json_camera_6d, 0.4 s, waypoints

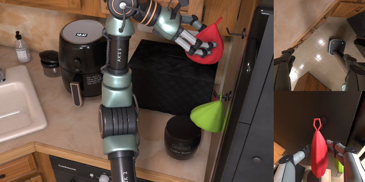R 176 -126 797, 90 34 28, -9 76 -65, 36, tips 0 -27 145, 12 24 146, -12 28 146. L -777 355 573, 0 77 64, 88 -30 36, 126, tips 0 75 145, 12 -74 147, -12 -74 147. Camera 1027, 0 -76 -64
{"right": {"position": [0.176, -0.126, 0.797], "rotation": [0.438, -0.554, -0.709, -0.086, 0.759, -0.646], "gripper": 0.036, "thumb": [0.000, -0.027, 0.145], "index": [0.012, 0.024, 0.146], "middle": [-0.012, 0.028, 0.146]}, "left": {"position": [-0.777, 0.355, 0.573], "rotation": [-0.469, -0.568, 0.676, 0.883, -0.303, 0.358], "gripper": 0.126, "thumb": [0.000, 0.075, 0.145], "index": [0.012, -0.074, 0.147], "middle": [-0.012, -0.074, 0.147]}}

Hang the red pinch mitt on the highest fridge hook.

{"right": {"position": [0.178, -0.125, 0.795], "rotation": [0.436, -0.553, -0.710, -0.085, 0.761, -0.644], "gripper": 0.021, "thumb": [0.000, -0.019, 0.143], "index": [0.012, 0.017, 0.144], "middle": [-0.012, 0.023, 0.145]}, "left": {"position": [-0.776, 0.355, 0.572], "rotation": [-0.469, -0.569, 0.675, 0.883, -0.303, 0.358], "gripper": 0.126, "thumb": [0.000, 0.075, 0.145], "index": [0.012, -0.074, 0.147], "middle": [-0.012, -0.074, 0.147]}}
